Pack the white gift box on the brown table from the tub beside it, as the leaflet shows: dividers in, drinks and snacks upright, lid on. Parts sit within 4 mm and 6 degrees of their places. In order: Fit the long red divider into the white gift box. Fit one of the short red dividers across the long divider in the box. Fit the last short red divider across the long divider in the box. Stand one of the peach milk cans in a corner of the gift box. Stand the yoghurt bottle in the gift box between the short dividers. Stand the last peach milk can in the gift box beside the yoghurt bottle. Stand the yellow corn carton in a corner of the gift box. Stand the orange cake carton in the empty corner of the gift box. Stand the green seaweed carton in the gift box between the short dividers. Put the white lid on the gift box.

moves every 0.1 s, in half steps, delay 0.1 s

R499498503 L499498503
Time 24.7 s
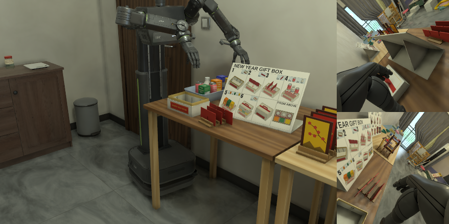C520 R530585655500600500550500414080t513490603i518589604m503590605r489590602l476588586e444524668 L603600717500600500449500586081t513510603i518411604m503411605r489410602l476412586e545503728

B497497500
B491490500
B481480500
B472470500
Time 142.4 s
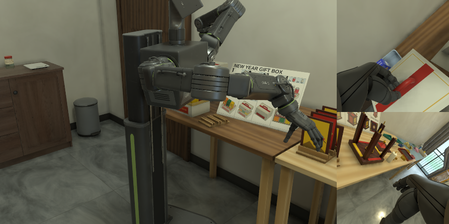C520 R608615479500600500588500452080t513490603i518589604m503590605r489590602l476588586e527554446 L553586714475594478429467438008t513471605i520451606m505451605r491464547l482465543e577516649

L408522397e495480480
L414526392e505490487
L422532391e502494490
L431540389e496494497
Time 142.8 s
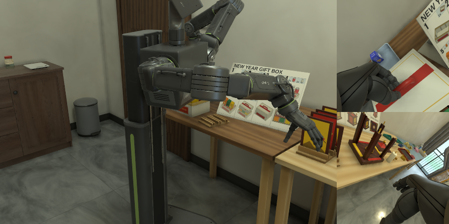C520 R608614479500600500588500452080t513490603i518589604m503590605r489590602l476588586e527554446 L538590697475594478429467438008t513471605i520451606m505451605r491464547l482465543e575511645

L443546401e502508508
L457548423e505520520
L475540452e505520520
L489524476e503512512
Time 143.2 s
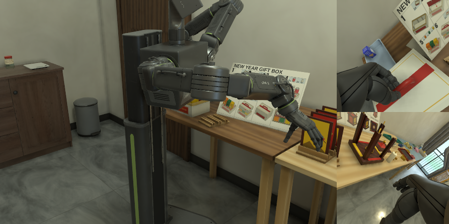C520 R608615479500600500588500452080t513490603i518589604m503590605r489590602l476588586e527554446 L528598680475594478429467438008t513471605i520451606m505451605r491464547l482465543e575512646

hold
L496500497
hold
hold
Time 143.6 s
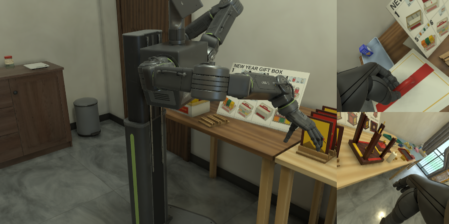C520 R608615479500600500588500452080t513490603i518589604m503590605r489590602l476588586e527553446 L526601677474594477429466439008t513471605i520451606m505451605r491464547l482465543e575513648

L497512499501498502500t502489497i498507498m500504499r500499500e510516507
L497526499504498503500e518530516
L499540498e517538523
L499544498503498501500e513540527
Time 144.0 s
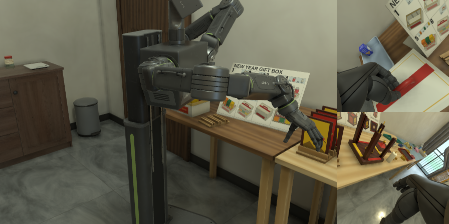C520 R608615479500600500588500452080t513490603i518589604m503590605r489590602l476588586e527554446 L526603677474594478430465438008t513471605i520451606m506451606r491464547l482465543e576515649

L497544499e510538526
L497538499e507536525
L497532499
L497526499
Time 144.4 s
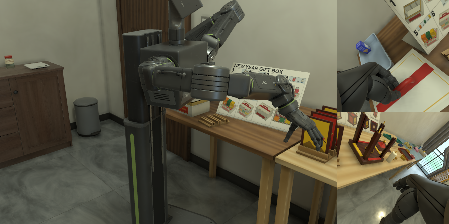C520 R608615480500600500588500452080t513490603i518589604m503590605r489590602l476588586e527554446 L526610677473594478430466437007t513471605i520451606m506451606r491464547l482465543e578522654

L497522499
L497518499
hold
hold
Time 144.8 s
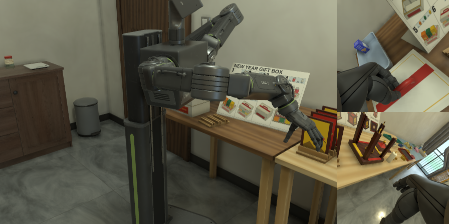C520 R608615479500600500588500452080t513490603i518589604m503590605r489590602l476588586e527553446 L526615677473594478430466437007t513471605i520451606m506451606r491464547l482465543e578525657

L497500499
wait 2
L497502499t501495499i500503499m500502499
Lt501500500i500500501m500501500
Lt500501500i500499500m500499500
L497502499t500501500i499498500m500498500
Lt500502500i500498499m500497500
L497496499t500502500i500497500m500497500
